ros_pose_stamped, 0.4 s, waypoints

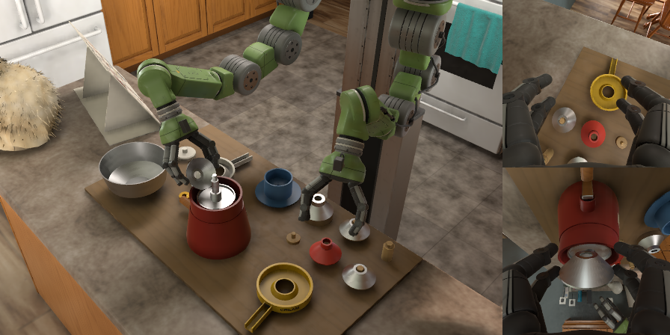R 623 -32 194, 2 57 -82, -100 2 0, 74, tips 18 -45 147, 18 45 146, -18 46 146, -18 -46 146. L 563 343 240, 59 25 -77, 38 -93 -1, 93, tips 18 55 147, 18 -54 147, -18 -54 147, -18 54 147. Base. Camera 1249 840 1057, -53 -57 -63, -72 69 -1
right_pose: {position: {x: 0.6232, y: -0.0317, z: 0.1940}, orientation: {x: -0.668, y: 0.682, z: 0.208, w: 0.215}}
right_gripper: {position: 0.0744}
right_thumb: {thumb_x: 0.0185, thumb_y: -0.0453, thumb_z: 0.1466}
right_index: {index_x: 0.0184, index_y: 0.0452, index_z: 0.1463}
right_middle: {middle_x: -0.0184, middle_y: 0.0463, middle_z: 0.1465}
right_ring: {ring_x: -0.0184, ring_y: -0.0460, ring_z: 0.1465}
left_pose: {position: {x: 0.5625, y: 0.3433, z: 0.2401}, orientation: {x: -0.922, y: -0.180, z: -0.334, w: 0.068}}
left_gripper: {position: 0.0926}
left_thumb: {thumb_x: 0.0185, thumb_y: 0.0545, thumb_z: 0.1468}
left_index: {index_x: 0.0184, index_y: -0.0541, index_z: 0.1467}
left_middle: {middle_x: -0.0184, middle_y: -0.0537, middle_z: 0.1471}
left_ring: {ring_x: -0.0184, ring_y: 0.0540, ring_z: 0.1467}
base: {forward: 0.0000, left: 0.0000, turn_left: 0.000}

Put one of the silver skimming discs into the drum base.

right_pose: {position: {x: 0.6264, y: -0.0299, z: 0.2184}, orientation: {x: -0.751, y: 0.626, z: 0.047, w: 0.207}}
right_gripper: {position: 0.0749}
right_thumb: {thumb_x: 0.0185, thumb_y: -0.0449, thumb_z: 0.1466}
right_index: {index_x: 0.0184, index_y: 0.0447, index_z: 0.1462}
right_middle: {middle_x: -0.0184, middle_y: 0.0402, middle_z: 0.1465}
right_ring: {ring_x: -0.0184, ring_y: -0.0400, ring_z: 0.1475}
left_pose: {position: {x: 0.5624, y: 0.3435, z: 0.2401}, orientation: {x: -0.923, y: -0.180, z: -0.334, w: 0.069}}
left_gripper: {position: 0.0932}
left_thumb: {thumb_x: 0.0185, thumb_y: 0.0548, thumb_z: 0.1468}
left_index: {index_x: 0.0184, index_y: -0.0544, index_z: 0.1467}
left_middle: {middle_x: -0.0184, middle_y: -0.0541, middle_z: 0.1470}
left_ring: {ring_x: -0.0184, ring_y: 0.0544, ring_z: 0.1466}
base: {forward: 0.0000, left: 0.0001, turn_left: 0.000}
